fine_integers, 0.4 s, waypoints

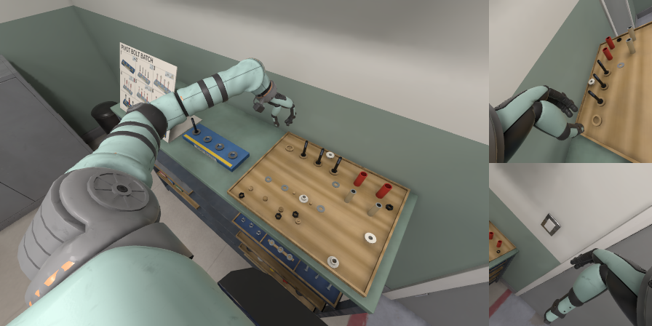R 405 -351 507, 0 0 -100, 100 0 0, 81, tips 13 -10 103, 18 89 104, 3 90 105. L 561 309 148, 1 -2 -100, -80 60 -2, 21, tips 12 -23 105, 20 -56 105, 5 -56 105. Base. Head 40 47. Camera 99 52 582, 45 44 -77, 64 -76 -6
40539,-35102,50730,-22214,-22188,32,8060,1259,-1035,10330,1784,8899,10428,338,8963,10528,56074,30870,14798,14102,-28049,364,2082,1230,-2289,10465,2022,-5630,10499,537,-5634,10497,0,0,0,7015,8192

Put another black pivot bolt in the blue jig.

40569,-35172,50700,-22195,-22176,2,8060,1258,-1031,10331,1785,8896,10429,337,8961,10529,59071,23291,12302,12554,-28761,89,2139,1236,-2282,10467,2022,-5611,10494,535,-5641,10494,7,-20,0,7011,8189
